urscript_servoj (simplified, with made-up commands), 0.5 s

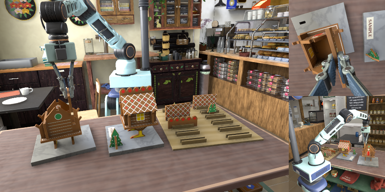R joints 42 46 47 69 -32 77 -20, 601 -171 227, 0 1 -100, -38 92 0, 7. Torso joints 409. Base. Camera 1284 114 427, -95 0 -31, 1 100 -4
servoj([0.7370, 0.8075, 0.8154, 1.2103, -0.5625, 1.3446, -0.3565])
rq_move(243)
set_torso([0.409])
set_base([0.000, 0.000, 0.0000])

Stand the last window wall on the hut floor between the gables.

servoj([0.7296, 0.8246, 0.7954, 1.2466, -0.5767, 1.2963, -0.3402])
rq_move(247)
